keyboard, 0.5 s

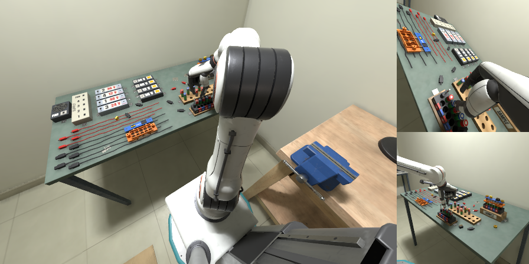R -4 477 634, -3 100 2, -86 -4 51, 15, tips 21 40 177, 22 90 178, 10 62 91, -14 60 83, -31 58 75. Base. Camera 589, 0 80 60, 100 0 0

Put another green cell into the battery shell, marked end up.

> d24 f1 w93 z7 index 0 1 0 middle -1 0 8 ring 0 -2 7 little 0 -2 6
